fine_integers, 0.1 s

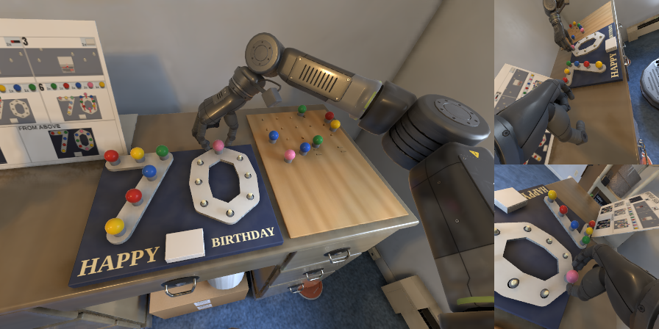R 600 -70 62, 0 0 -100, 1 100 0, 37, tips 15 21 124, 23 73 126, 6 73 125, -10 41 65, -22 40 58. L 440 343 153, 0 0 -100, -47 88 0, 32, tips 16 -15 108, 16 -79 109, 6 -44 74, -10 -40 66, -21 -39 59. Base. Head -15 33. Camera 223 -22 412, 62 -22 -75, -25 -97 8
60049,-7030,6193,161,31390,18,3741,1521,2058,12431,2333,7327,12561,638,7271,12534,-1004,4085,6457,-2161,3958,5845,44017,34328,15269,-7612,30460,-63,3167,1583,-1467,10801,1571,-7913,10915,603,-4355,7376,-976,-3999,6614,-2107,-3898,5929,0,0,0,-2639,5696

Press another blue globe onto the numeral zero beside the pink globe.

60100,-7139,6677,162,31390,23,3751,1536,2009,12431,2357,7357,12496,634,7256,12529,-1006,4092,6540,-2154,3967,5833,44008,34327,15271,-7614,30463,-65,3179,1586,-1423,10873,1579,-7970,10908,604,-4356,7386,-979,-4006,6612,-2079,-3891,5933,-5,-22,-5,-2629,5679
